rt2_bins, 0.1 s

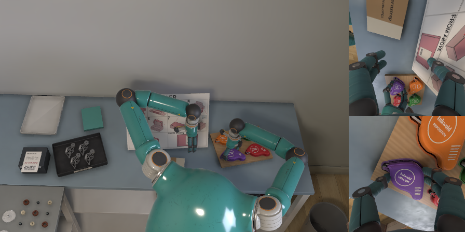R 459 7 32, 2 -2 -100, 97 -25 2, 66, tips 0 -42 146, 12 39 146, -12 44 147. L 369 204 125, 0 0 -100, 83 56 0, 90, tips 0 54 145, 12 -53 147, -12 -53 147. Base. Camera -620 -130 1652, 57 24 -79, 43 -90 3

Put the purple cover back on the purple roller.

0 128 128 128 128 128 128 153 128 128 128 128 128 128 128 128 128 128 128 128 128 128 128 74 128 128 128 128 128 128 128 128 128 128 128 128
